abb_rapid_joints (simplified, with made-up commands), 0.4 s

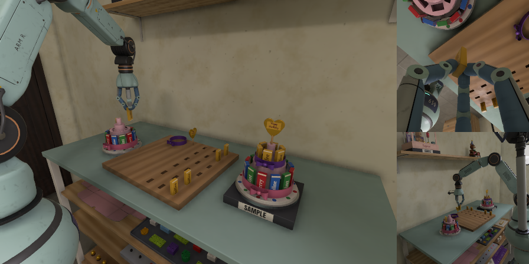R joints -20 24 90 -1 62 89, 488 179 1088, -1 1 -100, 37 -93 -1, 6, tips 0 -16 146, 6 6 144, -6 5 144. Torso joints 311. Base. Camera -73 -555 1286, 79 51 -34, 55 -84 0
MoveAbsJ [-20.1,23.7,90.0,-1.3,62.1,88.8], v10, fine, tool0;
g_MoveTo 6.0;
Set_thumb [0.0,-16.4,146.3];
Set_index [6.1,5.5,143.8];
Set_middle [-6.3,5.5,143.5];
Set_torso [311.4];
Set_base [0.0,0.0,0.0];

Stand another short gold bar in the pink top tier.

MoveAbsJ [-30.5,32.0,76.9,-1.0,67.0,91.7], v300, fine, tool0;
g_MoveTo 5.0;
Set_thumb [0.0,8.2,131.8];
Set_index [-2.1,-13.4,133.6];
Set_middle [-1.2,-10.5,136.4];
